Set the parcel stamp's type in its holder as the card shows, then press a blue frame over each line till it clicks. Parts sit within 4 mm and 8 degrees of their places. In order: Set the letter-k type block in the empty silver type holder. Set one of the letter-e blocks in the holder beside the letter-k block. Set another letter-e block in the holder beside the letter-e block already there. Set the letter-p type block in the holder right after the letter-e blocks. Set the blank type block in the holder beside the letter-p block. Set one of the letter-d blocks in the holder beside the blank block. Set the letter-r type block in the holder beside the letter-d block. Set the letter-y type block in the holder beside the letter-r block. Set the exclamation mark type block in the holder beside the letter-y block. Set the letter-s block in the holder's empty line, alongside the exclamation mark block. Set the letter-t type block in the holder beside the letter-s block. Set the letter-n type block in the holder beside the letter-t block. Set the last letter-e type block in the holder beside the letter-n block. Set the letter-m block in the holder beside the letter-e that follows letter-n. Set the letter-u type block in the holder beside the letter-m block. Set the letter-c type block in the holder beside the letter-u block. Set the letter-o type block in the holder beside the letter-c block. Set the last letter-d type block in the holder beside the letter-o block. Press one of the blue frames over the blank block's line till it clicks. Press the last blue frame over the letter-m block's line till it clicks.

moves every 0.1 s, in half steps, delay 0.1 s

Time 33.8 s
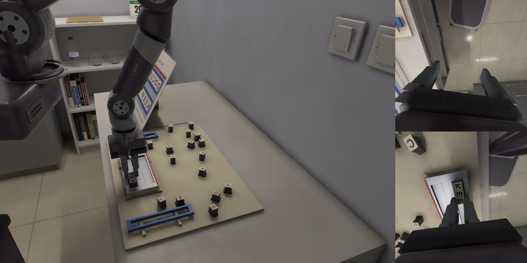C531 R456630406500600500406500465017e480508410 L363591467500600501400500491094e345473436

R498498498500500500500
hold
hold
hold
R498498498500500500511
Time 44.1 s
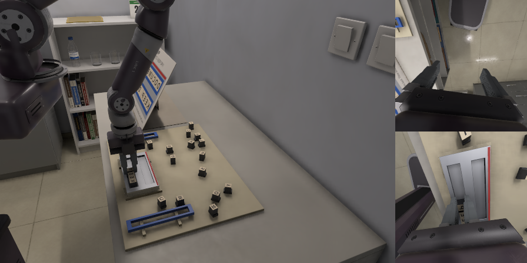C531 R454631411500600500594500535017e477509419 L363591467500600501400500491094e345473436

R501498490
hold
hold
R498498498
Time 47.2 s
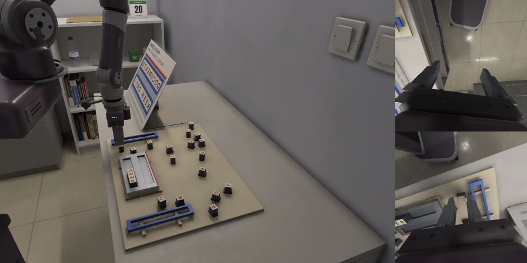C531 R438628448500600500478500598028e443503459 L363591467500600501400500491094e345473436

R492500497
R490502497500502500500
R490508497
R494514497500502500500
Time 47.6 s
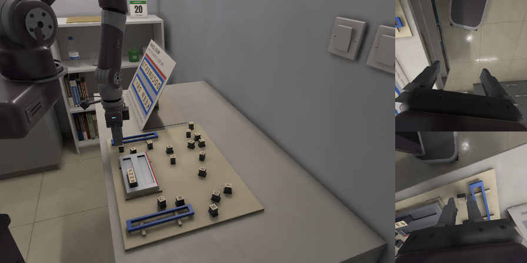C531 R436629447500600500480500598028e442504460 L363591467500600501400500491094e345473436

R498518498
R498516498
R498510498502500500484
R498504498
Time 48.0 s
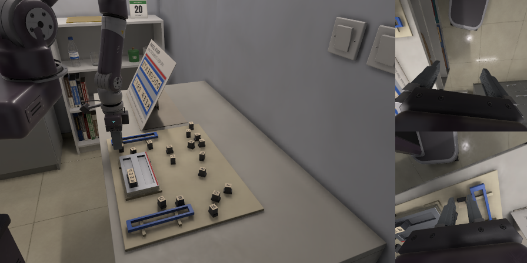C531 R436633447500600500481500598028e442508461 L363591467500600501400500491094e345473436

R498500498500500500500
hold
R498498498
R498490498
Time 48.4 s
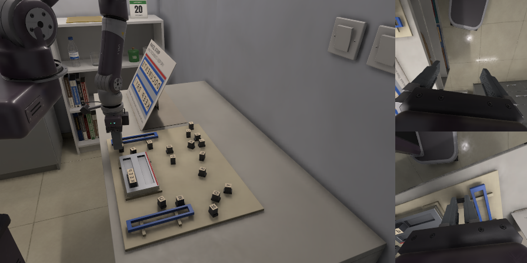C531 R436633447500600500481500598017e442508461 L363591467500600501400500491094e345473436

R498478498
R499460496500502500500
R501448494500506500500
R507452483500520500500
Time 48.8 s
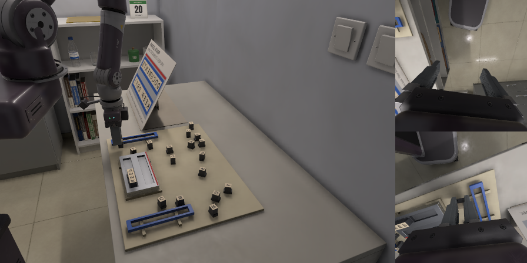C531 R436625447500600500483500599017e442500458 L363591467500600501400500491094e345473436

R513464469500536500500
R523480453500558500500
R531492438498578500500
R535498424498594500500
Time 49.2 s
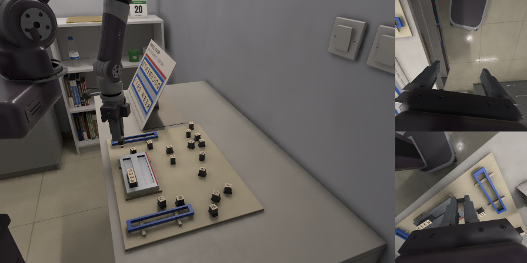C531 R441621437499600500525500597017e451496450 L363591467500600501400500491094e345473436

R540498417498604498500
R538498419498598498500
R532500430498586498500
R524502445498568498500
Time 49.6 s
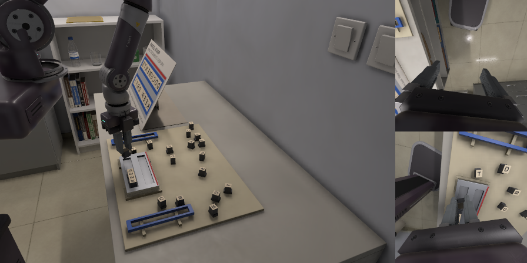C531 R449621422499600501578500562017e465497435 L363591467500600501400500491094e345473436

R518506462498548498500
R509516479498526500500
R503522492498510500500
R498518498
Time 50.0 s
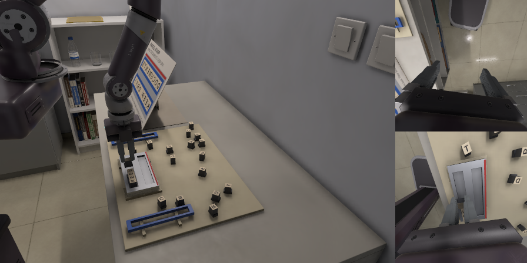C531 R452624415500600500594500535017e473501424 L363591467500600501400500491094e345473436

R498512498
R498504498
hold
hold
R500500498
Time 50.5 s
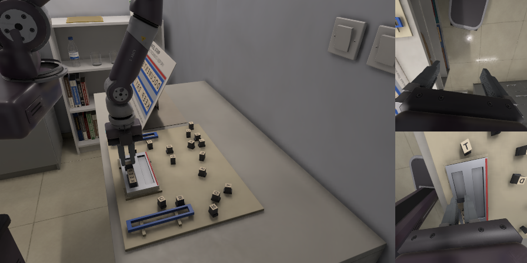C531 R452626415500600500594500535017e473503424 L363591467500600501400500491094e345473436

R502502498
R500506498
R498508498
R498508498
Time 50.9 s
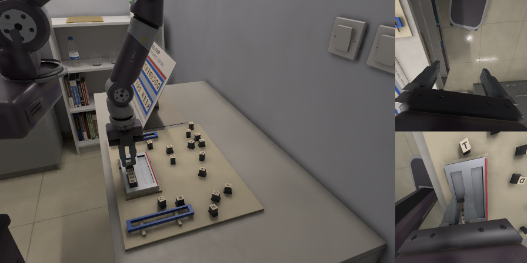C531 R453627415500600500594500535017e474505424 L363591467500600501400500491094e345473436

R498508500
R498508500
R498508498
R498508498
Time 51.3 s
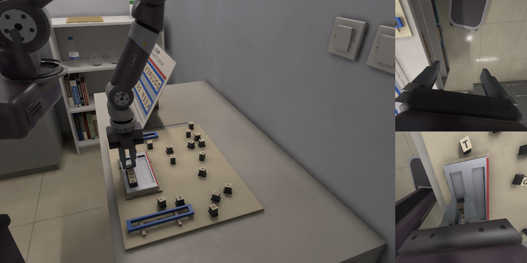C531 R453629415500600500594500535017e474507424 L363591467500600501400500491094e345473436

R498508500
R498498498
hold
hold
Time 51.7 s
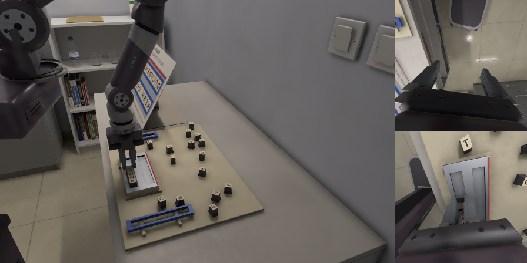C531 R453630415500600500594500535017e474507424 L363591467500600501400500491094e345473436

hold
hold
hold
R501498494
R501498490
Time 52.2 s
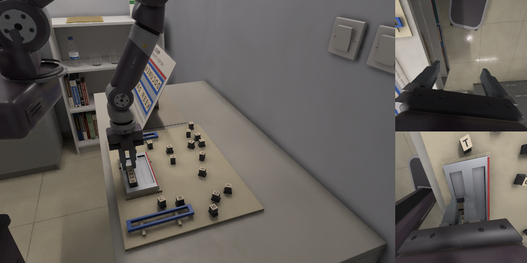C531 R453630414500600500594500535017e475507423 L363591467500600501400500491094e345473436

hold
hold
hold
R499498496500500500511
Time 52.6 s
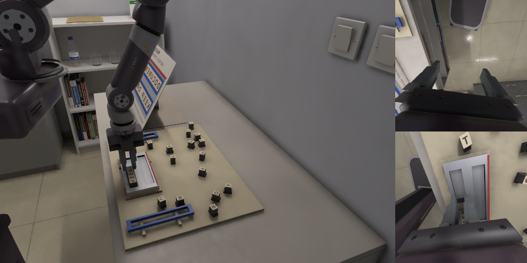C531 R453630414500600500594500535017e475507422 L363591467500600501400500491094e345473436

hold
R500494498
R500488500
R498480500
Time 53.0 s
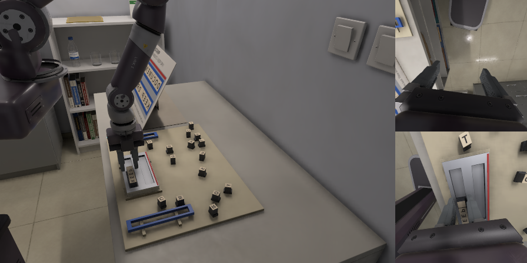C531 R453629413500600500594500535028e475507422 L363591467500600501400500491094e345473436

R498476502500496500500
R501480510500482500500
R503488519500464500500
R509496534500442500500
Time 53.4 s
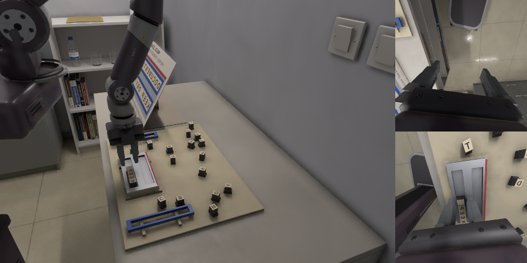C531 R454625416500600500588500548028e473501424 L363591467500600501400500491094e345473436

R511498546500422500500
R514498557500406500500
R518498567502394500500
R518498569502394500500
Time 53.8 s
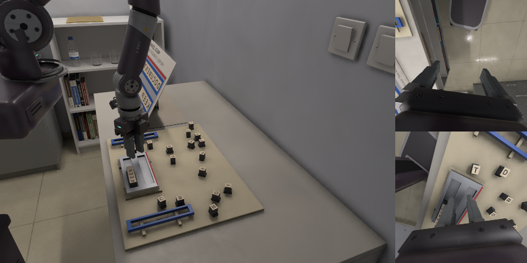C531 R457625429500600500537500593028e467499436 L363591467500600501400500491094e345473436

R520498570502402500500
R520500572502418500500
R518500569500434500500
R517500563500454500500
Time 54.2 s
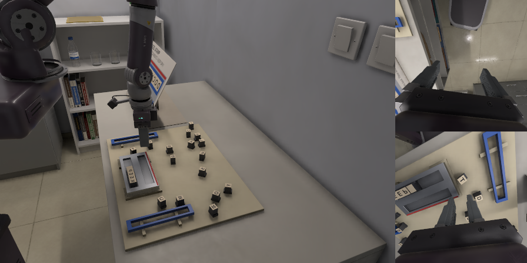C531 R462625445500600499473501596028e461498445 L363591467500600501400500491094e345473436

R513502550502474500500
R510508532502486500500
R506512517
R501510506
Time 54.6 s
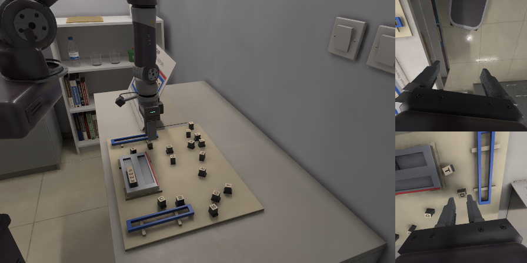C531 R464627453500600500460500592028e460499448 L363591467500600501400500491094e345473436

R500506500
R498502498
hold
hold
hold
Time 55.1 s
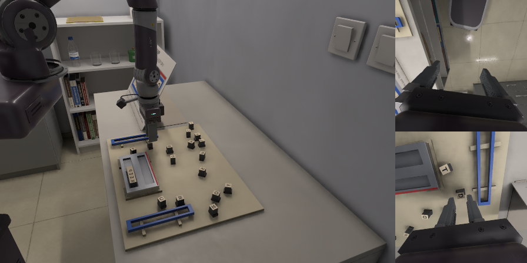C531 R464628454500600500460500592028e460501449 L363591467500600501400500491094e345473436

R498504498
R498510498
R498518500
R498524498
R498520498
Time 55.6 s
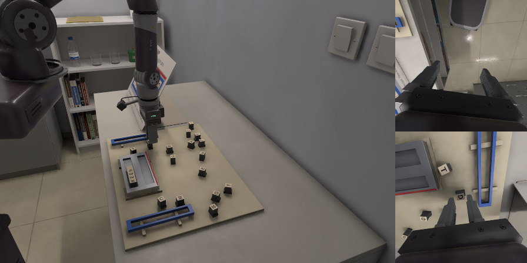C531 R464631454500600500461500592028e460504450 L363591467500600501400500491094e345473436

R498512498500500500484
hold
hold
hold
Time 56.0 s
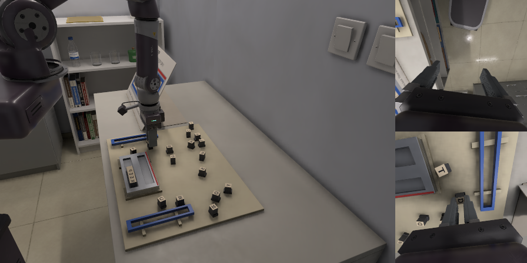C531 R464634454500600500461500592017e461507450 L363591467500600501400500491094e345473436

R498496498
R498488498
R498476498
R497458495
R496446489
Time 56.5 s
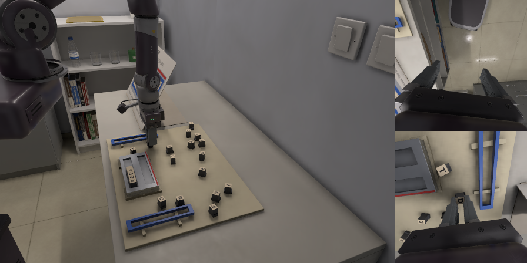C531 R464632454500600500461500592017e461505450 L363591467500600501400500491094e345473436

R489452476
R485466461500498500500
R481482449500486500500
R478494442500470500500
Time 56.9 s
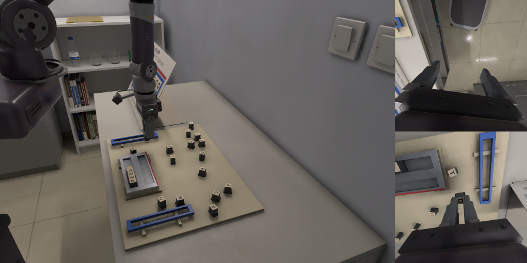C531 R462622449500600500460500592017e459495446 L363591467500600501400500491094e345473436

R478498444500448500500
R479498450500430500500
R481498453500420500500e516504484 Le500500498
R481498453498416500500
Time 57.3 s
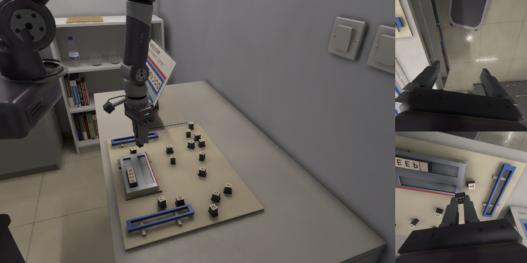C531 R458622436500600501424499565017e463495439 L363591467500600501400500491094e345473436

R483498453498414500500
R483498453500416498500
R482498455500422498500
R482500457500428500500
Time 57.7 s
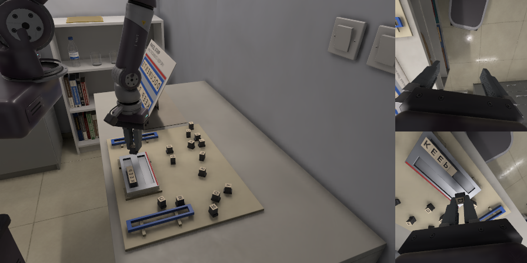C531 R454622426500600500400500506017e467497433 L363591467500600501400500491094e345473436

R485502465500442500500
R489506476500458500500
R494514487500476500500
R495520493500490500500
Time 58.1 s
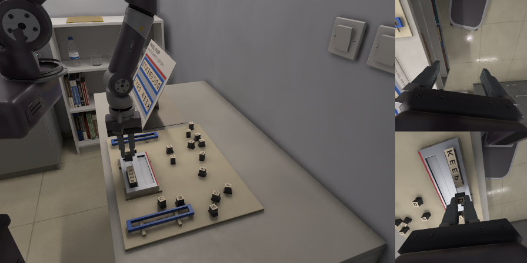C531 R452622420500600500405500469017e469499429 L363591467500600501400500491094e345473436

R497518495
R498512498
hold
R498500500
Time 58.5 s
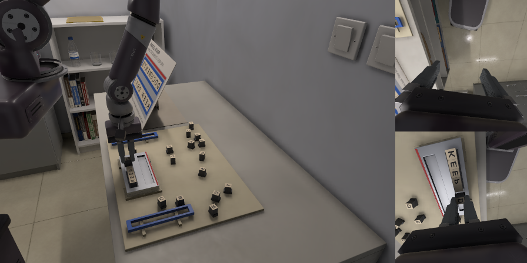C531 R451627419500600500406500465017e471504429 L363591467500600501400500491094e345473436

hold
hold
R500498498
R501500496
R501504494
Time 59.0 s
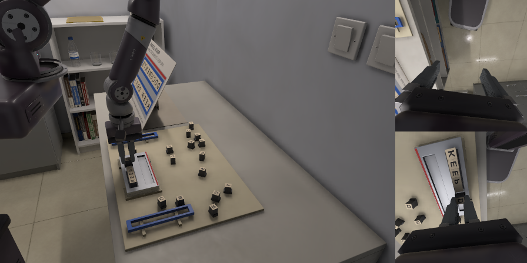C531 R451627419500600500406500465017e471504429 L363591467500600501400500491094e345473436

R501506496
R498508498
R498508498
R498508498
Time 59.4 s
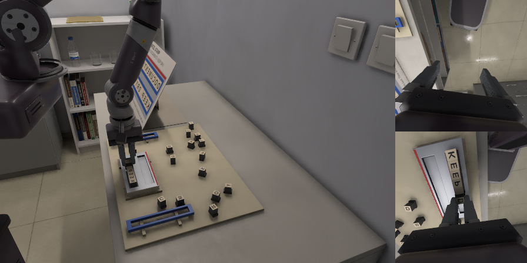C531 R452629418500600500406500465017e471506428 L363591467500600501400500491094e345473436

R498508498
R498510500
R498508500
R498508498
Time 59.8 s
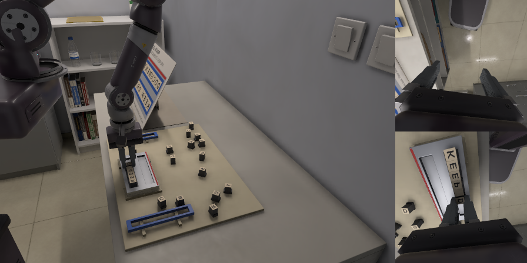C531 R452631418500600500406500465017e472508429 L363591467500600501400500491094e345473436

R498498500
hold
hold
hold
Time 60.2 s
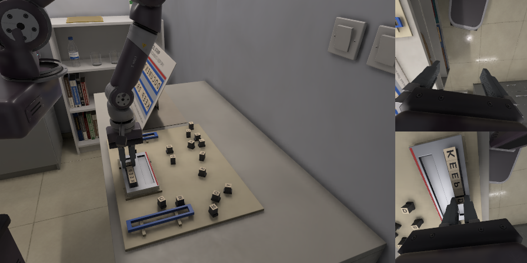C531 R451631418500600500406500465017e472508429 L363591467500600501400500491094e345473436

hold
hold
R501498492
R502498488
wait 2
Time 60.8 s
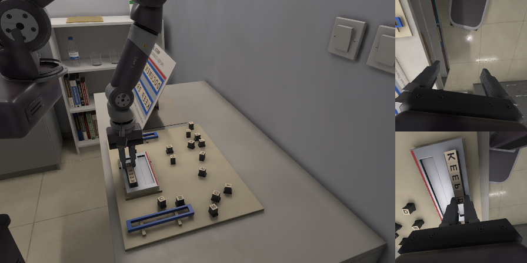C531 R452631417500600501406500465017e473508427 L363591467500600501400500491094e345473436

R498498498500500500500
hold
hold
hold
R498498498
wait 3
R498498498500500500511
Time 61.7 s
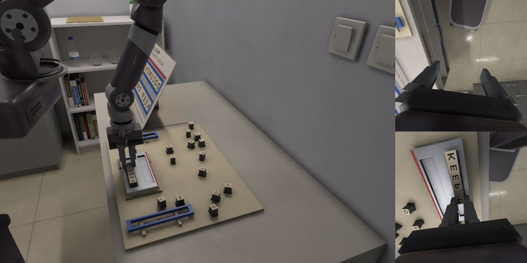C531 R452631417500600501406500465017e473508427 L363591467500600501400500491094e345473436

R499498496
R501498496498500498500
R501494496
R498486498
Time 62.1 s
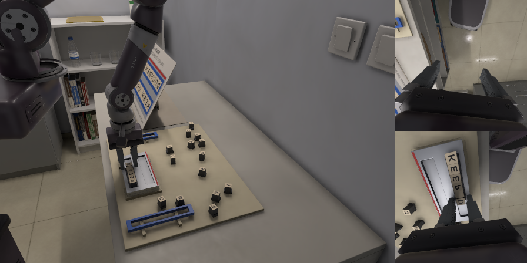C531 R452630417500600500406500465028e473508427 L363591467500600501400500491094e345473436

R498476498500502500500
R503472496500506500500
R516478490500524500500
R531486480500546500500
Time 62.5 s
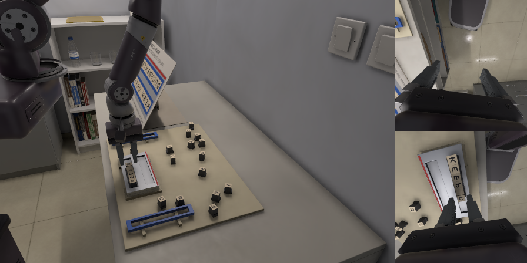C531 R453626416500600500405500469028e472503426 L363591467500600501400500491094e345473436

R551494467500572500500
R569498458500592500500
R582498447500600500500
R592498441498600500500
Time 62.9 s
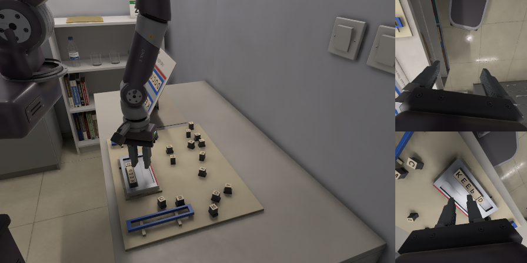C531 R468625407500600501407500537028e478499408 L363591467500600501400500491094e345473436

R596498441498582500500
R597498441498562500500
R600500440498542500500
R599500442500528498500
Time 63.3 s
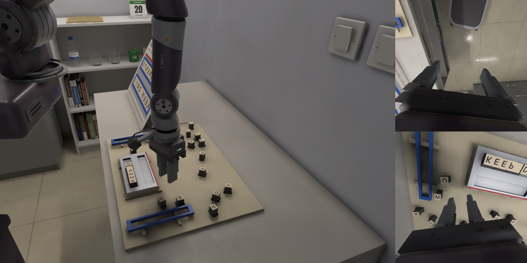C531 R490625393499600500436500577028e481498394 L363591467500600501400500491094e345473436

R595500443500518498500
R591500443498514500500
R580500449498512500500
R565502459498508498500
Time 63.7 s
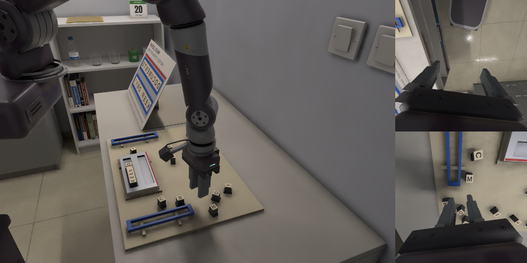C531 R510625381499600500447499585028e485503385 L363590467500600501400500491094e345473436

R544506472498504498500
R527510484
R511510494
R502506498
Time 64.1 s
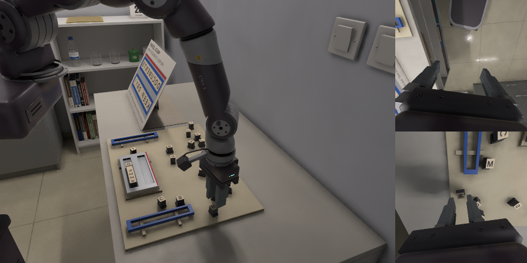C531 R517627377500600500448500586028e486508383 L363590467500600501400500491094e345473436

hold
hold
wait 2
R498504502500502500500
R498510502500504500500
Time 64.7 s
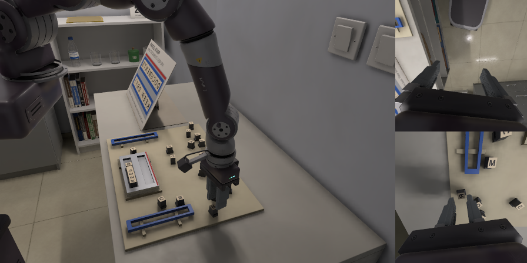C531 R517628377500600500448500586028e486509383 L363590467500600501400500491094e345473436

R500518502500504498500
R498524502500504498500
R498522502
R498514502500500500484
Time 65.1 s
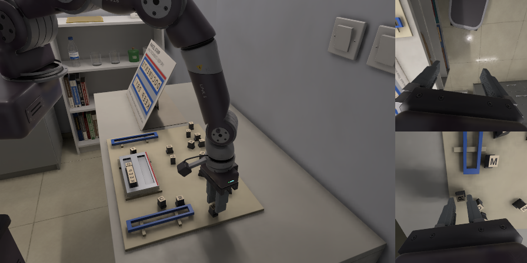C531 R517632377500600500451500587028e487513383 L363590467500600501400500491094e345473436

hold
hold
R498498500
R498496500
